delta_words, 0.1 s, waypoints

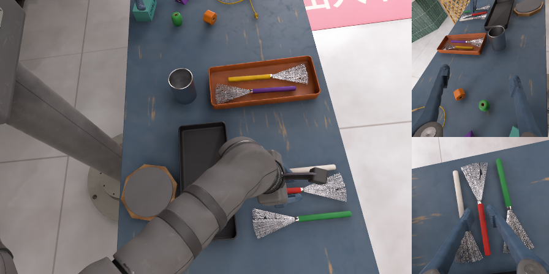R 135 638 117, 46 89 2, 5 0 -100, 28. L -187 520 649, 48 56 -68, -86 44 -25, 124. Camera 1484, -10 93 37, 99 11 0

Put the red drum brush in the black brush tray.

R right 2 down 29 tipaway 0 L right 0
